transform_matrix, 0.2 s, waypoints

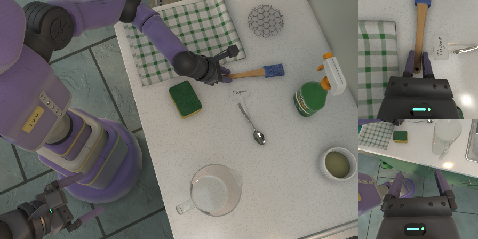R 309 -104 265, 37 70 -60, 90 -43 5, 68. L 426 363 16, 57 43 -70, 60 -80 0, 16. Camera 480 -57 939, -12 24 -96, 88 47 1
right matrix: 0.222 0.900 0.374 0.309 0.563 -0.432 0.705 -0.104 0.796 0.054 -0.603 0.265; gripper: 0.068
left matrix: 0.560 0.598 0.574 0.426 0.416 -0.802 0.429 0.363 0.716 -0.002 -0.698 0.016; gripper: 0.016

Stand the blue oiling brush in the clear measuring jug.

right matrix: 0.221 0.900 0.375 0.309 0.563 -0.432 0.705 -0.104 0.797 0.055 -0.602 0.265
left matrix: 0.559 0.598 0.575 0.426 0.415 -0.802 0.430 0.363 0.718 -0.002 -0.696 0.016; gripper: 0.000
